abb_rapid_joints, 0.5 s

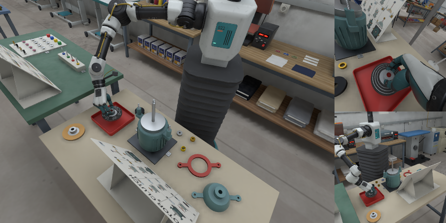R joints -39 87 87 148 -28 -55, 310 -500 76, -6 32 -95, 98 17 0, 25, tips 15 25 124, 24 65 125, 6 65 125, -10 43 56, -22 42 51. Torso joints 374. Base. Camera 897 -103 770, -69 -10 -71, -22 97 8
MoveAbsJ [-38.6,87.1,86.6,147.8,-28.0,-55.4], vmax, fine, tool0;
g_MoveTo 25.3;
Set_thumb [15.0,24.6,124.3];
Set_index [24.1,64.7,125.4];
Set_middle [6.1,65.2,125.3];
Set_ring [-9.9,42.5,56.0];
Set_little [-21.7,41.5,50.6];
Set_torso [374.3];
Set_base [0.0,0.0,0.0];

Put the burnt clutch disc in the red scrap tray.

MoveAbsJ [-27.4,71.5,85.1,119.7,-34.7,-41.5], vmax, fine, tool0;
g_MoveTo 10.8;
Set_thumb [17.0,47.5,117.4];
Set_index [22.2,52.8,121.6];
Set_middle [5.7,55.1,121.0];
Set_ring [-10.4,42.0,56.6];
Set_little [-21.4,41.5,50.6];
Set_base [0.0,-0.1,0.0];
